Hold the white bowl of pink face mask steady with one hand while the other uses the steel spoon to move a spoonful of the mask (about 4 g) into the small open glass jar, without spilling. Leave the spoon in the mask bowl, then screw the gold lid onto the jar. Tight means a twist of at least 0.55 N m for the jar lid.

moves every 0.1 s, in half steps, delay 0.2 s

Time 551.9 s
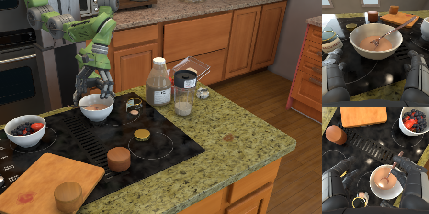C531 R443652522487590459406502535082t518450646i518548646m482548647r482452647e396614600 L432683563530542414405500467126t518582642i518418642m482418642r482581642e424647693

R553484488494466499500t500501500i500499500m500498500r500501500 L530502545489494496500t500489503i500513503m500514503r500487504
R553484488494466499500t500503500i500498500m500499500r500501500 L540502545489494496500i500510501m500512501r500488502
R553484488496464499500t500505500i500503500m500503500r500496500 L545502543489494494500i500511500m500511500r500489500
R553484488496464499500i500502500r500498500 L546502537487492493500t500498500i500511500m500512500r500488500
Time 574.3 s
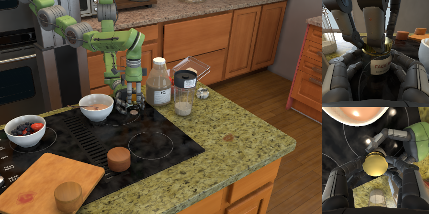C531 R476675555499600500512500599043t519471646i518529646m482529646r482471646e413623599 L475687556548511413412500452058t519539646i518465646m482462646r482541646e430665685

R498498502498610500500 Li502548479m502550478r502448479
R498498502498610500500 Li502548479m502550478r502448479
R498498502500608500500i501455478m501455478r501544478 Li502548479m502550478r502448479
R498498502500596500500i501455478m501455478r501544478 Li502548479m502550478r502448479
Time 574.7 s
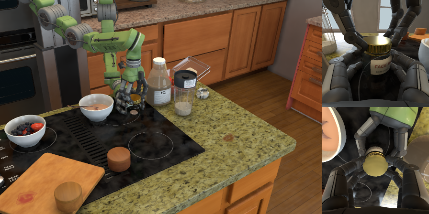C531 R475675555499600500581500559043t519471646i518529646m482529646r482471646e413624599 L475687556548510413412500452058t519539646i518465646m482462646r482541646e430665685

R498498502498576500500i501455478m501455478r501544478 Li502548479m502550478r502448479
R498498502498560500500i501455478m501456478r501544478 Li502548479m502550478r502448479
R498498502500554500500i501455478m501455478r501544478 Li502548479m502550478r502448479
R498498502500552500500i501455478m501455478r501544478 Li502548479m502550478r502448479
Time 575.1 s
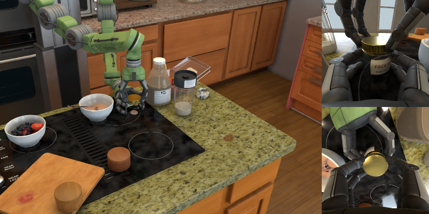C531 R475675555500600500600500503043t519471646i518529646m482529646r482471646e413625598 L475687556548511413412500452058t519539646i518465646m482462646r482541646e430665685

R498498502500554500500i501455478m501455478r501544478 Li502548479m502550478r502448479
R497498504500556500500i501456478m501455478r501544478 Li502549479m502550479r502448480
R498498502500494500500i501456478m501456478r501544478 L500498502500498500500i502550478m502551478r502450481
Ri501455478m501455478r501544478 Lt499469491i502551477m502555474r502452482
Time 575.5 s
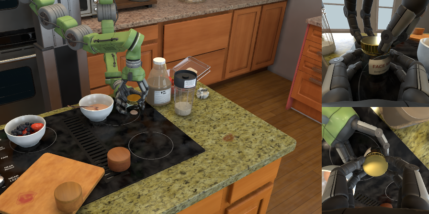C531 R475675555500600501595500468043t519471646i518529646m482529646r482471645e413625598 L475687556544510411411500455059t518537645i518462648m482459647r482538645e431665686

Ri501455478m501456478r501544478 Li502554475m502554476r502452483
Ri501455478m501456477r501544478 Li502552476m502552477r502451481
Ri502456478m502456477r502544478 Lt500468491i502552476m502551477r502451481
Ri502456478m502456477r502544478 L500498502500496500500i502552476m502552477r502451481
